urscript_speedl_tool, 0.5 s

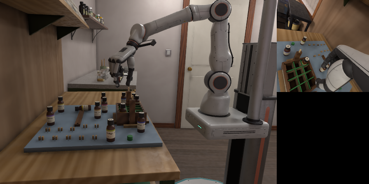R -74 167 1003, 0 100 -1, -70 -1 -71, 26, tips 21 33 177, 21 101 178, 9 61 104, -14 57 91, -30 56 84. Base. Camera 365, 1 21 98, 100 -2 0

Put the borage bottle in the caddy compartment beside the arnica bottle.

speedl(in_tool([-0.199, -0.180, 0.016, 0.00, 0.00, 0.00]), a=5)
rq_move(206)
set_thumb([0.000, 0.000, 0.000])
set_index([0.000, 0.000, 0.000])
set_middle([0.000, 0.000, 0.000])
set_ring([0.000, 0.000, 0.002])
set_little([0.000, 0.000, 0.000])
set_base([0.000, 0.000, 0.000])
